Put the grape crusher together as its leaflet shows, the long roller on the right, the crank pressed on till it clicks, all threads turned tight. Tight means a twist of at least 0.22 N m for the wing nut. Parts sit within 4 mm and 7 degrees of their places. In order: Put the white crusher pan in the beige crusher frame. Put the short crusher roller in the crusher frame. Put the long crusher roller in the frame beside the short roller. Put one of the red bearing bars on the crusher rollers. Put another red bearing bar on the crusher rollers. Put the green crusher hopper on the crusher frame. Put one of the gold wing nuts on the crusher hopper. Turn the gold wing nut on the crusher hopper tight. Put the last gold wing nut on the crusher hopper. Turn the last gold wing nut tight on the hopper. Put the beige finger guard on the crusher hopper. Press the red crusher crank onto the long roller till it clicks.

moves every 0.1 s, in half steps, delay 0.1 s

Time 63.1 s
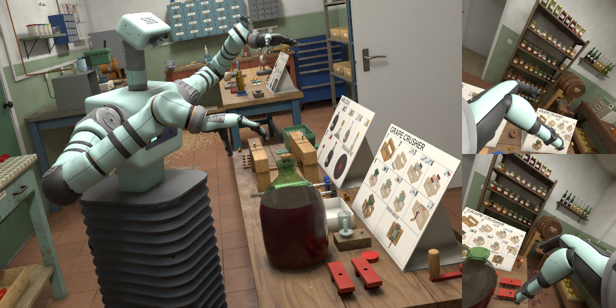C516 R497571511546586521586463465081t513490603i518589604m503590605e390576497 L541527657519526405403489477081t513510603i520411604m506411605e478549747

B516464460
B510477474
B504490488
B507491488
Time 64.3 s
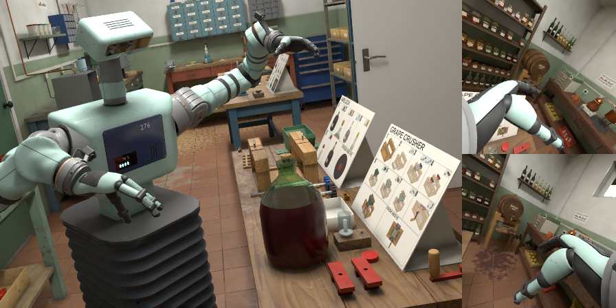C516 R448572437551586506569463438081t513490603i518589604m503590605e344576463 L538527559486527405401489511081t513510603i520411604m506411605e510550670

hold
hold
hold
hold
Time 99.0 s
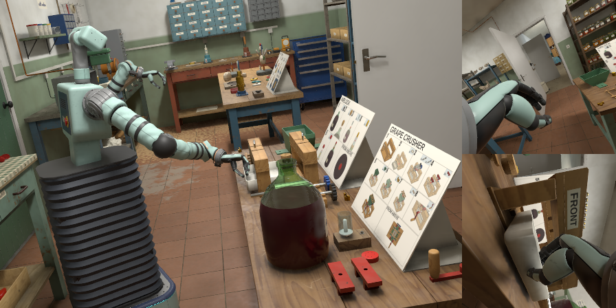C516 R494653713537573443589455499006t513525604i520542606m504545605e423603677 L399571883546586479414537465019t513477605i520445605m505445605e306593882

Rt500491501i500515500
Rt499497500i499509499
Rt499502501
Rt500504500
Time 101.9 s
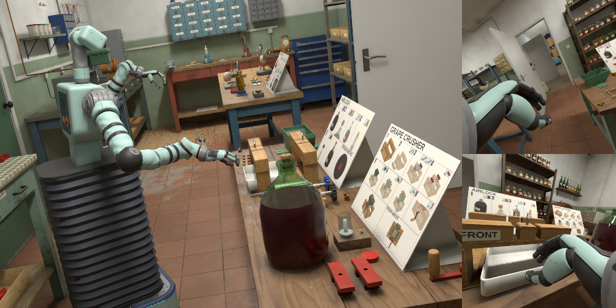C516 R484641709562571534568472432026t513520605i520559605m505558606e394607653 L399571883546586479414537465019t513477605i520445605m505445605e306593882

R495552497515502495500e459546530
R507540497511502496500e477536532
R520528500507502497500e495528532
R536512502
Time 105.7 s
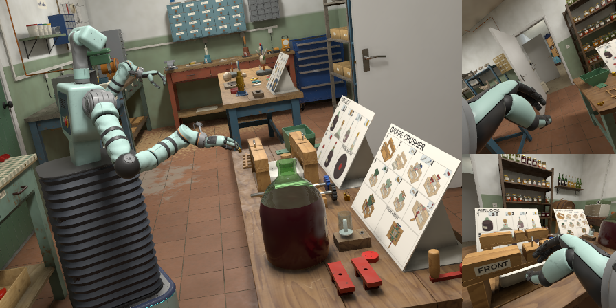C516 R485621713564564544570477432026t513520605i520559605m505558606e391611655 L399571883546586479414537465019t513477605i520445605m505445605e306593882

R479398520496490499500e533470491
R481398520497488497500e537466492
R481396522495484497500e541460493
R478396524492482498500e543452493
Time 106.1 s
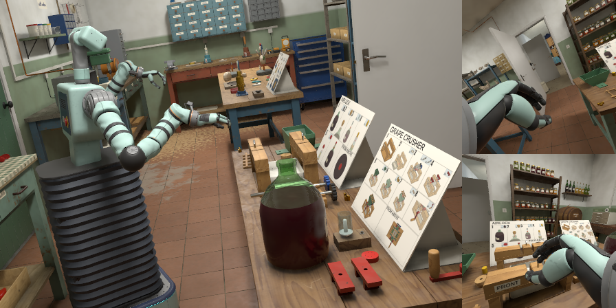C516 R480599718560565547575474440026t513520605i520559605m505558606e398604653 L399571883546586479414537465019t513477605i520445605m505445605e306593882

R476398525492480498500e544444494
R476400525490476498500e543436491
R476400525488472497500e537428490
R473400527486466497500
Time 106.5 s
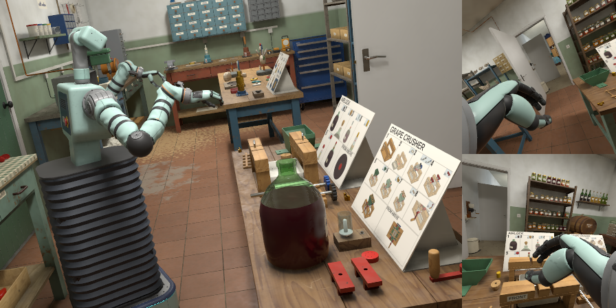C516 R475577724553568551584469455026t513520605i520559605m505558606e407592651 L399571883546586479414537465019t513477605i520445605m505445605e306593882

R470406526484460497500
R469420522482454496500
R467432517482452496500
R467448511482452496500e504482499
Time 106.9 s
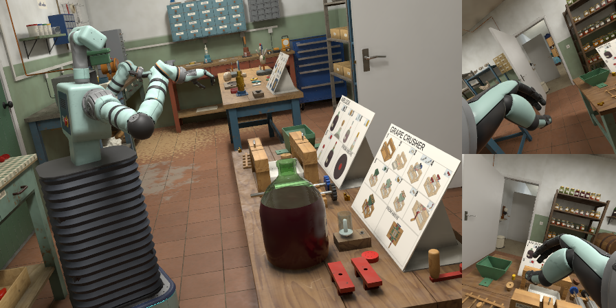C516 R468558730537574556592463488026t513520605i520559605m505558606e412576648 L399571883546586479414537465019t513477605i520445605m505445605e306593882

R466460505480450496500e504496501
R466472498480450496500e503506503
R462482494482450496500e500506502
R465490492484456497500e498504500
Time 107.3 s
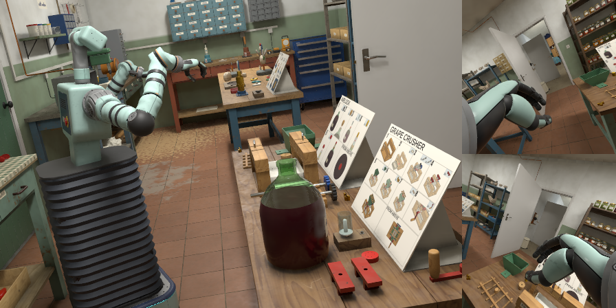C516 R460551732519582554588461528026t513520605i520559605m505558606e413573648 L399571883546586479414537465019t513477605i520445605m505445605e306593882

R472496490486464497500e502506502
R483500492492480498500e502506502
hold
hold
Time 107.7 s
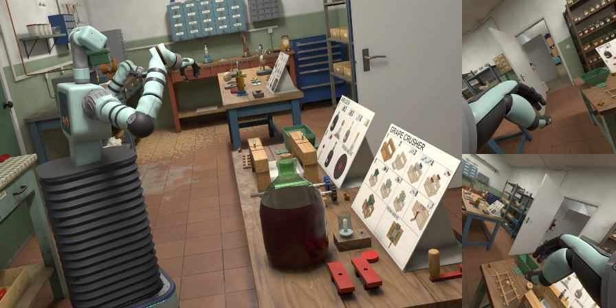C516 R455550730510586550578462550026t513520605i520559605m505558606e412574648 L399571882546586479414537465019t513477605i520445605m505445605e306593882

hold
R498498500
R504508509
R511534531500502502500e503498503
R516562555500504502500e503496503
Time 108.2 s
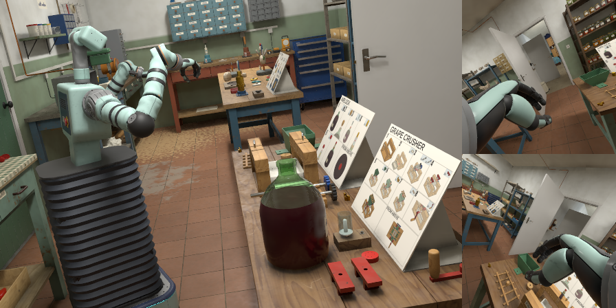C516 R455551731509586551578462549026t513520605i520559605m505558606e413575648 L399571882546586479414537465019t513477605i520445605m505445605e306593882

R512578564500502500500e505500505
R501574558500498498500e505502505
R496552538e503504503
R495522515500498498500e502502500
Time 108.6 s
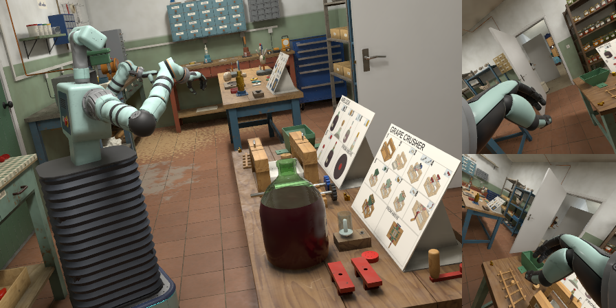C516 R458567744509586550579464549026t513520605i520559605m505558606e414574649 L399571883546586479414537465019t513477605i520445605m505445605e306593882

hold
hold
hold
L497508485503506505500t500502500i500498500m500498500
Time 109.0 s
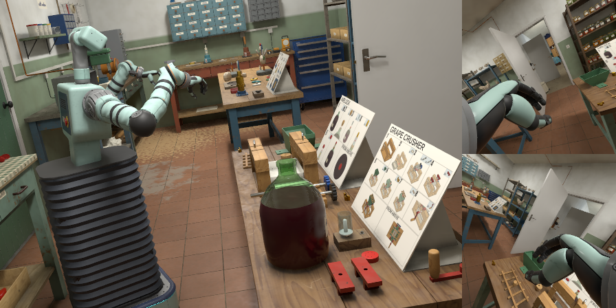C516 R458570746509586550578463550026t513520605i520559605m505558606e414574649 L399571883546586479414537465019t513477605i520445605m505445605e306593882

L496520470508516510500t500507500i500493500m500493500
L494534452515526516500t500512500i500487500m500487500
L494546435519534523500t500516500i500484500m500484500
L492554424523538528500t500518500i500482500m500482500
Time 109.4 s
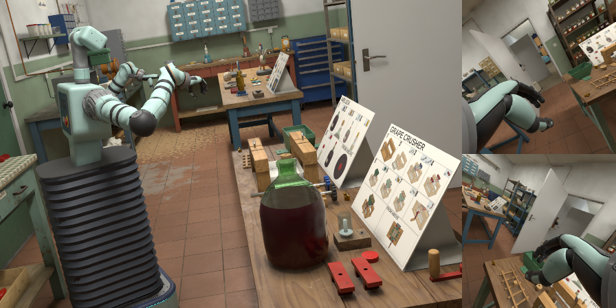C516 R458570746509586550578463550026t513520605i520559605m505558606e414574649 L398577874535592480407531481036t513484605i520436606m505436606e305592883

L493558421523540528500t500516500i500485500m500485500e519488506
L493558421523542528500e532492505
L492558418523542528500
L492560418523542528500
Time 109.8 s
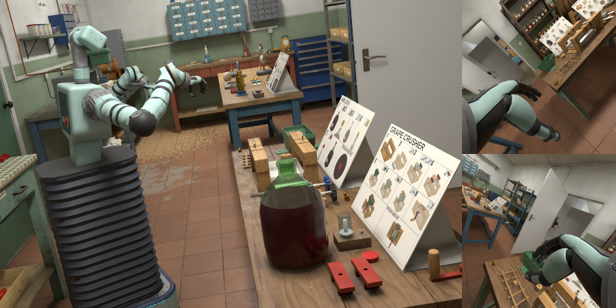C516 R458570746509586550578463550026t513520605i520559605m505558606e414574649 L396591857510599491402511515070t512502605i520419606m506419606e309590884

L492560418523542528500
L492558418523542528500e572498498
L492558418522540530500e582504490
L492560418523540528500e588506483
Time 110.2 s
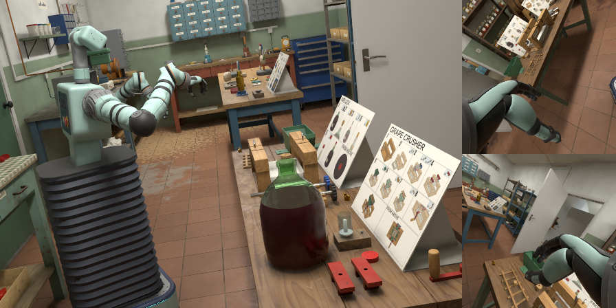C516 R458570746509586550578463550026t513520605i520559605m505558606e414574649 L393606840488599510412485544072t512503605i520419606m506419606e321588885

L492560416523542528500e594508474
L492560418523542528500e596512464
L492560418521540527500e594512454
L489558422521538525500e590514446
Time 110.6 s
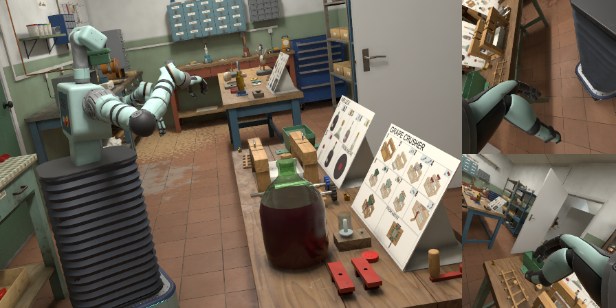C516 R458570746509586550578463550026t513520605i520559605m505558606e414574649 L391620822474590534436458564072t512503605i520419606m506419606e342589879

L489554428519536523500e581514442
L492540445515528518500e560512450
L492526463510518512500
L494512482503508505500
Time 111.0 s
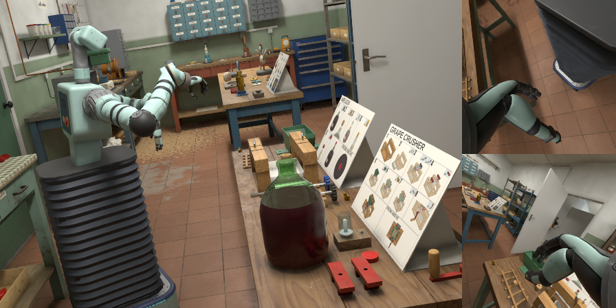C516 R458570745509586550578463550026t513520605i520559605m505558606e414574649 L390631809471580553461439569072t513503605i520419606m506419606e359592867

L497500495500502500500
hold
hold
hold
hold
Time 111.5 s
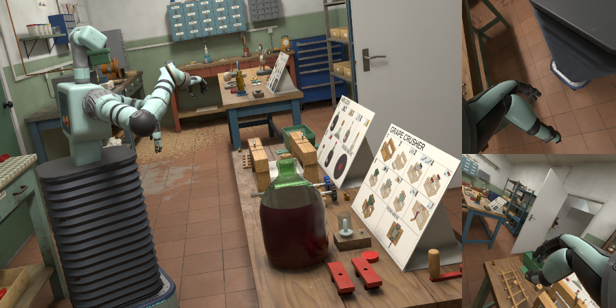C516 R458570746509586550578463550026t513520605i520559605m505558606e414574649 L389632807471579555463438569072t513503605i520419606m506419606e362592864

L496498501
L495500503
hold
hold
hold
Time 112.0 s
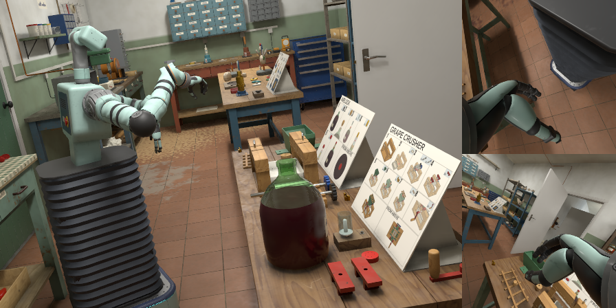C516 R458570746509586550578463550026t513520605i520559605m505558606e414574649 L389632808471579555463438569072t513503605i520419606m506419606e361592865

B500499500
B501495498
B503489496
B505482494
B507476491
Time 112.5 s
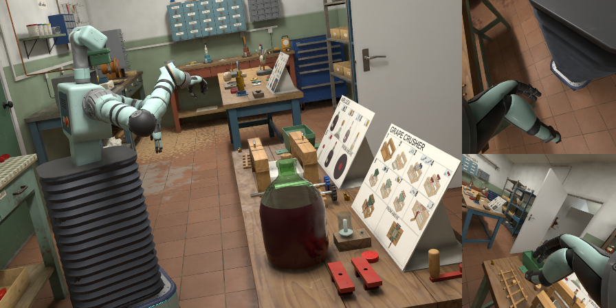C516 R459570744510586550579463549026t513520605i520559605m505558606e415574647 L391632806472579554463439570072t513503605i520419606m506419606e364592862

B508471489
B509466487
B510460486
B512455484
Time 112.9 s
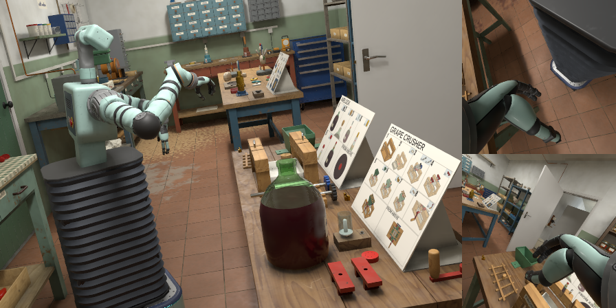C516 R468570729511586549580463547026t513520605i520559605m505558606e420574634 L402632794473579555465438571072t513503605i520419606m506419606e376592852

B513451482
B514447480
B515443479
B516440478
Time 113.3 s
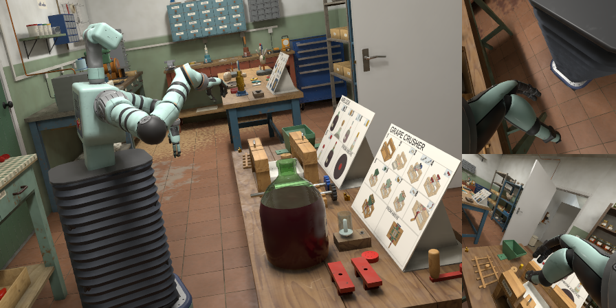C516 R481570705514586549583463542026t513520605i520559605m505558606e428574612 L419632773476579557469438573072t513503605i520419606m506419606e396592832

B516437477
B516435477
B517433476
B518432475
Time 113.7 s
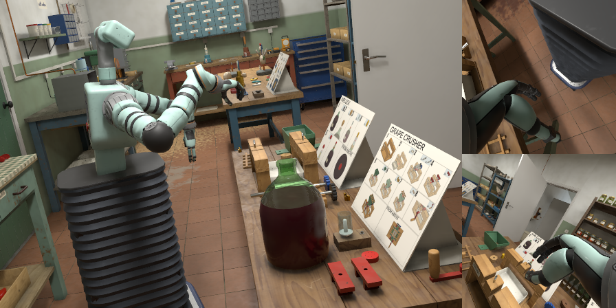C516 R496570672517586548586463536026t513520605i520559605m505558606e437574584 L439632745480579558475438575072t513503605i520419606m506419606e420592805

B518431475
B517431475
B517431475
B517432475
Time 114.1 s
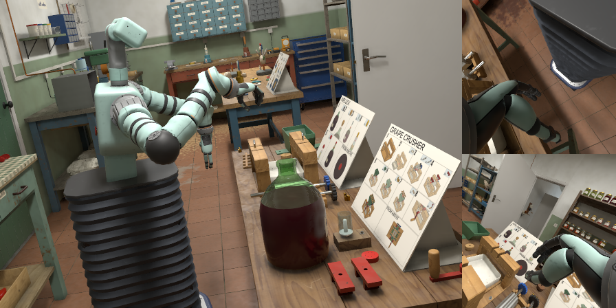C516 R511571635521586546588463529026t513520605i520559605m505558606e444574552 L459632712485579560481438576072t513503605i520419606m506419606e445592774

B517434476
B517436477
B516438477
B515441478
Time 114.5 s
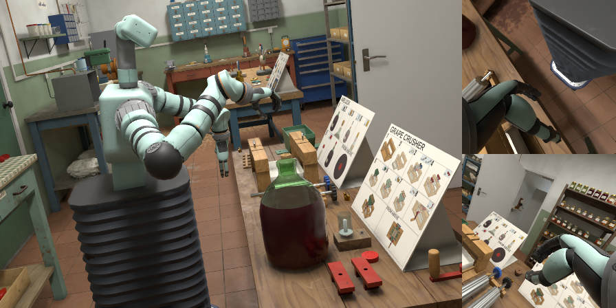C516 R521570598524586545590463523026t513520605i520559605m505558606e448574520 L475632679490579561486438577072t513503605i520419606m506419606e466592742

B514445480
B513449482
B512453483
B512457484
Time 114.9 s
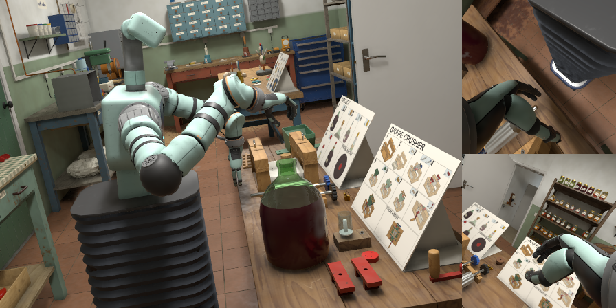C516 R528571566527586543591463517026t513520605i520559605m505558606e450574494 L487632650494579562491438578072t513503605i520419606m506419606e482592714

B511462486
B509467488
B507473490
B505479492
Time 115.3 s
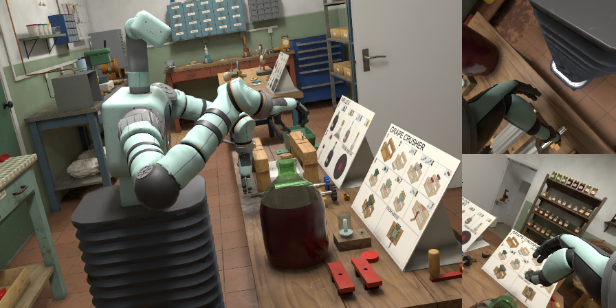C516 R531571544529586542592463513026t513520605i520559605m505558606e451574475 L494632630496579562495438578072t513503605i520419606m506419606e492592693

B504484494
B503490497
hold
hold
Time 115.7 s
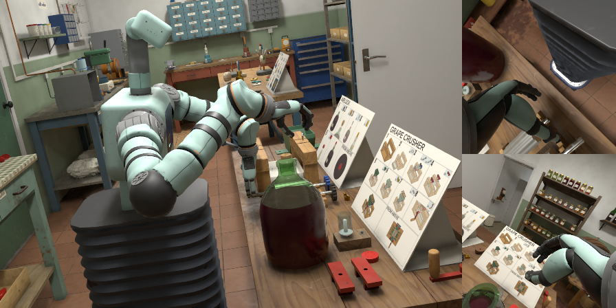C516 R532570535530586541592463511026t513520605i520559605m505558606e451574467 L497632621497579562496438579072t513503605i520419606m506419606e496592685

hold
hold
hold
hold
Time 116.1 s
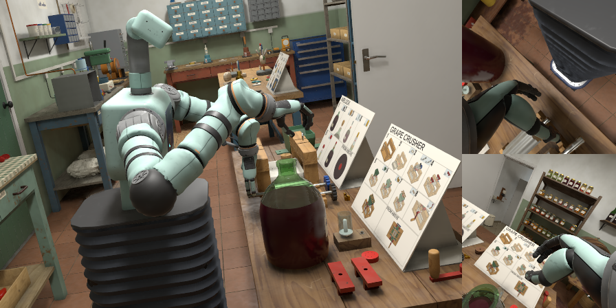C516 R532570536530586541592463511026t513520605i520559605m505558606e451574467 L497632621497579562496438579072t513503605i520419606m506419606e496592684

hold
hold
hold
L514498503
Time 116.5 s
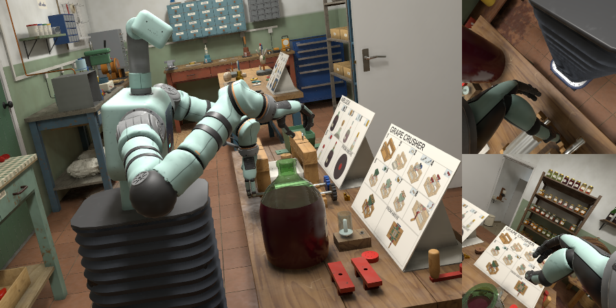C516 R532570535530586541592463511026t513520605i520559605m505558606e450574467 L497632621497579562496438579072t513503605i520419606m506419606e496592684

L534498504
L559496503
L581496504e503504486
L593498506e502508480
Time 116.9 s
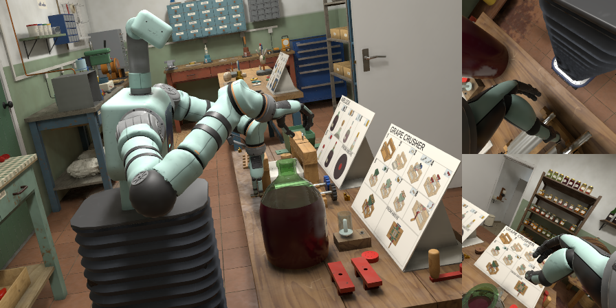C516 R532570535530586541592463511026t513520605i520559605m505558606e450574467 L505632621497579562496438579072t513503605i520419606m506419606e497592684

L597498507e508504473
L597498505498500498500e511500468
L589498506e512500466
L565496504e509498469
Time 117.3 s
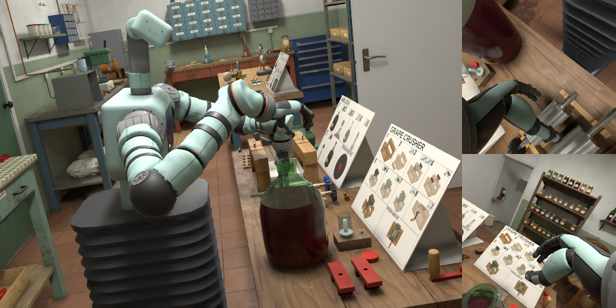C516 R532570535530586541592463511026t513520605i520559605m505558606e450574467 L526632622496579561496438579072t513503605i520419606m506419606e498592678

L540496503e505498479
L520496502e503500488
Le501502494
L500496502
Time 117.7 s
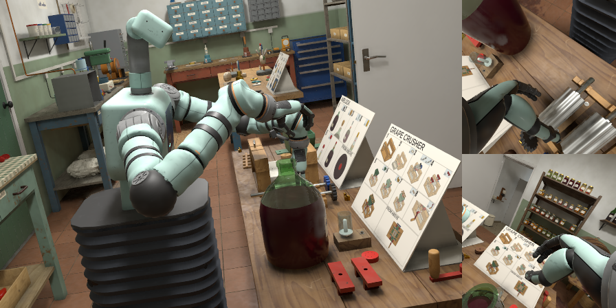C516 R532570535530586541592463511026t513520605i520559605m505558606e450574467 L537632622496579561496439579072t513503605i520419606m506419606e500592674

hold
hold
hold
L497508505
L497522512
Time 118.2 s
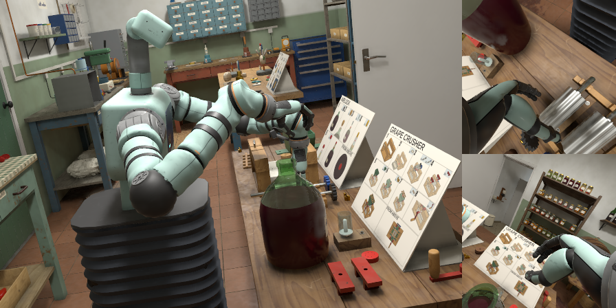C516 R532570535530586541592463511026t513520605i520559605m505558606e450574467 L537632622497579561496439579072t513503605i520419606m506419606e500592674

L496536518
L497546522
L497546522
L496540518
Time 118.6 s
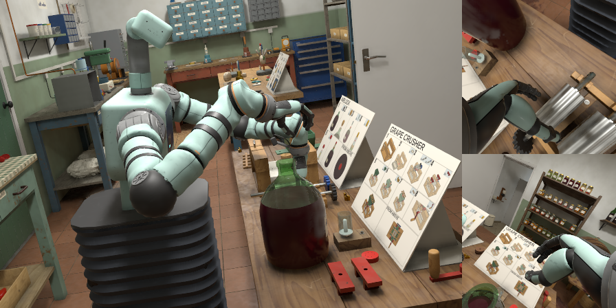C516 R532570535530586541592463511026t513520605i520559605m505558606e450574467 L537640626497579561496439579072t513503605i520419606m506419606e497597675

L497538516
L497536516
L497530514
L498524510
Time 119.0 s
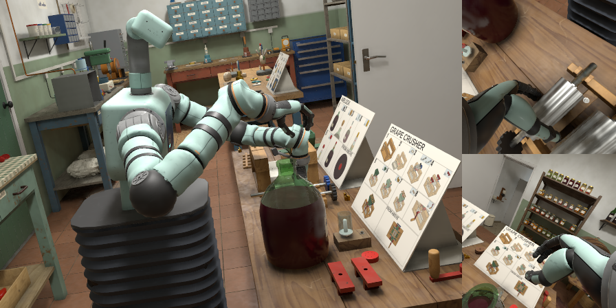C516 R532570535530586541592463511026t513520605i520559605m505558606e450574467 L537650629497579561496439579072t513503605i520419606m506419606e493602676

L497512505500500500500
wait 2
Lt500499500i500501500m500502500
Lt500497500i500504500m500504500
Lt500497500m500504500
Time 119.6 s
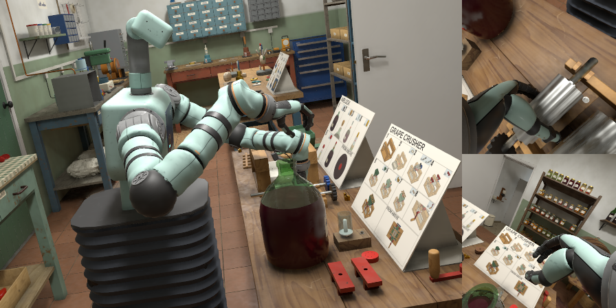C516 R532570535530586541592463511026t513520605i520559605m505558606e450574467 L537653630497579561496438579072t513503605i520419606m506419606e492603676

Lt500497500i500503500m500504500
Lt500497500i500503500m500505500
Lt500497500i500503500
Li500503500m500505500
